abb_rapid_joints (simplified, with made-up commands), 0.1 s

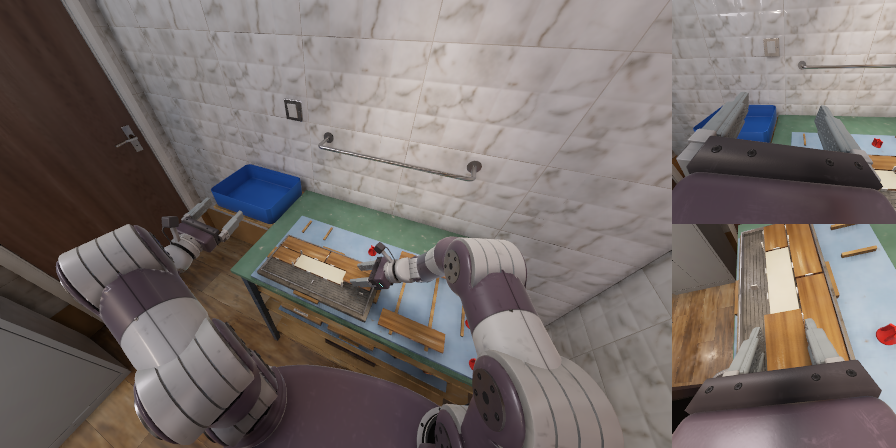R joints -7 14 59 80 -93 -47 -144, 454 22 101, 18 76 -63, 97 -24 0, 57. L joints 60 -4 59 90 -70 -82 -160, 443 431 333, 98 -16 7, -14 -97 -21, 94. Torso joints 697. Base. Camera 22 17 757, 70 14 -70, 19 -98 0
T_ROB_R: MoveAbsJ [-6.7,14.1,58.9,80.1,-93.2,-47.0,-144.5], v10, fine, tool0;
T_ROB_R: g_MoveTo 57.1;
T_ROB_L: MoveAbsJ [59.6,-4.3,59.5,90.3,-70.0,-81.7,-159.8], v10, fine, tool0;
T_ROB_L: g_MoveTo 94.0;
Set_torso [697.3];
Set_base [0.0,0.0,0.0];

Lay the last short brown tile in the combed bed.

T_ROB_R: MoveAbsJ [-6.4,14.1,59.4,79.9,-92.7,-47.6,-145.4], v20, fine, tool0;
T_ROB_R: g_MoveTo 47.1;
Set_base [0.0,0.3,0.0];
